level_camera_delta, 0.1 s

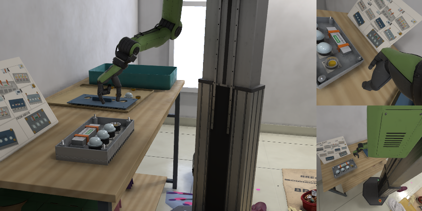R -187 358 1278, 12 99 -3, -96 11 -26, 26, tips 15 18 124, 15 76 126, 6 43 74, -10 40 66. Base. Camera 461, 0 28 96, 100 -2 0

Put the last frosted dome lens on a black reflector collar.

R498506542503516496500t500500500i500500500m500500500r500501499 B500500500
